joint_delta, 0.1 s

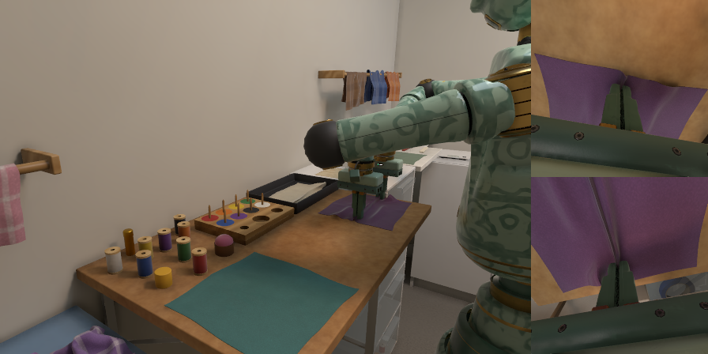R joints 98 33 -113 117 -124 83 -29, 396 -127 877, 0 0 -100, 100 -1 0, 2. L joints 82 27 -94 113 -139 102 144, 390 72 877, 0 -1 -100, 100 -2 0, 2. Torso joints 321. Base. Camera 48 960 1238, 58 -77 -26, -80 -60 -1

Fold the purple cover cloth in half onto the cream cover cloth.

R523505511512520519491498 L525499509514511524499498 B500500500
